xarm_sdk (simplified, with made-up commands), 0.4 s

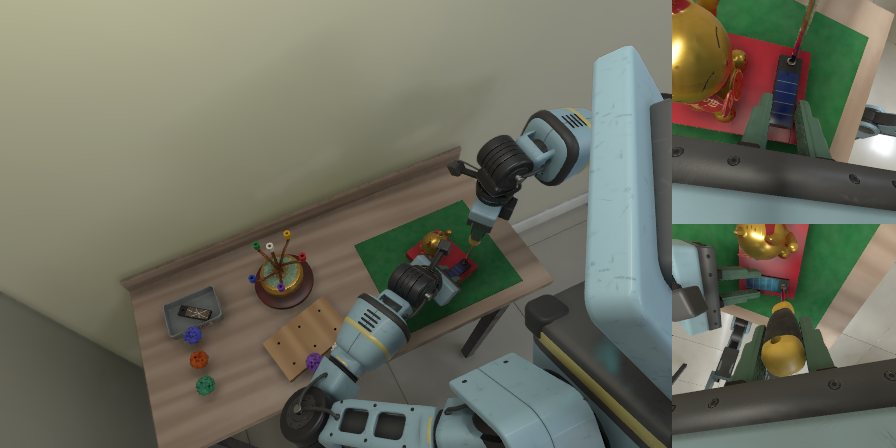R 426 34 982, -2 -1 -100, 61 -80 -1, 33. L 411 90 826, 19 -65 -73, -96 -26 -2, 25. Base. Camera 86 445 1769, 51 -15 -84, -38 -92 -7
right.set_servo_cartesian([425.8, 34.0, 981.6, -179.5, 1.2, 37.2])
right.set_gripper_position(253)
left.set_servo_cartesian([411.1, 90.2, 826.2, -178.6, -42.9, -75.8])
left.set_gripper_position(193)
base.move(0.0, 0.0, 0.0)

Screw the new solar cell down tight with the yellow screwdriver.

right.set_servo_cartesian([425.9, 33.9, 975.9, -179.7, 1.1, 37.9])
right.set_gripper_position(116)
left.set_servo_cartesian([411.1, 90.1, 825.3, -178.7, -42.8, -75.7])
left.set_gripper_position(149)
